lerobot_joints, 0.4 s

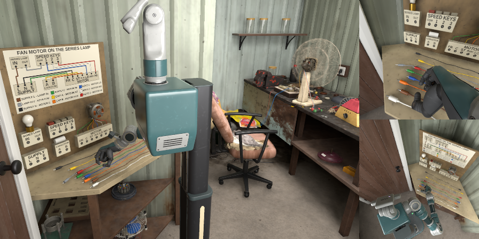R joints -56 12 35 130 32 -37 48, 242 -373 860, 40 30 -87, 60 -80 0, 10, tips 18 29 106, 18 65 108, 6 44 74, -10 40 66, -21 39 60. Torso joints 773. Base. Camera 248 788 1520, -31 -88 -35, -94 34 0
{"j1.pos": -56.3, "j2.pos": 12.4, "j3.pos": 35.1, "j4.pos": 130.0, "j5.pos": 32.0, "j6.pos": -36.9, "j7.pos": 48.2, "grip.pos": 10, "thumb_x.pos": 17.6, "thumb_y.pos": 29.2, "thumb_z.pos": 106.4, "index_x.pos": 17.7, "index_y.pos": 64.6, "index_z.pos": 108.2, "middle_x.pos": 6.2, "middle_y.pos": 43.6, "middle_z.pos": 73.9, "ring_x.pos": -9.9, "ring_y.pos": 40.1, "ring_z.pos": 66.1, "little_x.pos": -21.0, "little_y.pos": 38.8, "little_z.pos": 59.8, "t1.pos": 773.0, "forward.pos": 0.0, "left.pos": 0.0, "turn_left.pos": 0.0}

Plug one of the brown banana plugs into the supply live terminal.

{"j1.pos": -55.3, "j2.pos": 11.3, "j3.pos": 34.4, "j4.pos": 129.0, "j5.pos": 30.8, "j6.pos": -36.6, "j7.pos": 48.2, "grip.pos": 10, "thumb_x.pos": 17.6, "thumb_y.pos": 28.4, "thumb_z.pos": 106.2, "index_x.pos": 17.7, "index_y.pos": 64.5, "index_z.pos": 108.2, "middle_x.pos": 6.2, "middle_y.pos": 43.1, "middle_z.pos": 73.4, "ring_x.pos": -10.0, "ring_y.pos": 40.2, "ring_z.pos": 65.7, "little_x.pos": -20.7, "little_y.pos": 38.8, "little_z.pos": 60.0, "t1.pos": 773.0, "forward.pos": 0.0, "left.pos": 0.0, "turn_left.pos": 0.0}
